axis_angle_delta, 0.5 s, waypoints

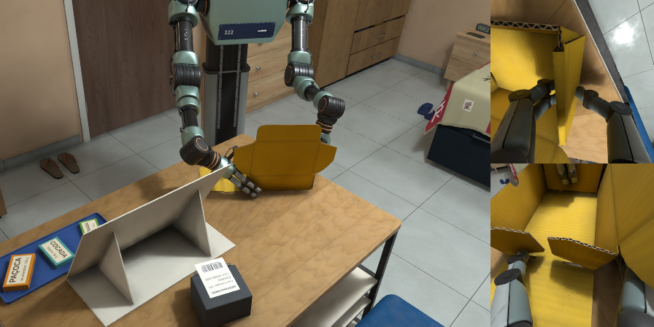R 611 -147 24, 0 79 -61, 100 2 1, 126, tips 0 -76 145, 12 75 146, -12 75 146. L 612 74 32, 14 -31 -94, 18 94 -29, 14, tips 0 11 141, 12 -20 145, -12 -20 145. Base. Camera 1809 -645 955, -77 31 -56, 33 94 7

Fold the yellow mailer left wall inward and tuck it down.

right position: 0.1 -0.1 -0.4; rotation: -0.46 0.89 0.03 0.3; thumb: 0.0 0.0 0.0; index: 0.0 0.1 -0.1; middle: 0.0 0.0 0.0
left position: 0.0 0.4 -0.8; rotation: 0.61 0.77 0.18 0.9; gripper: 0.0; thumb: 0.0 -2.1 -1.1; index: 0.0 2.6 -1.0; middle: 0.0 2.5 -0.9
base: 0.0 0.0 0.0
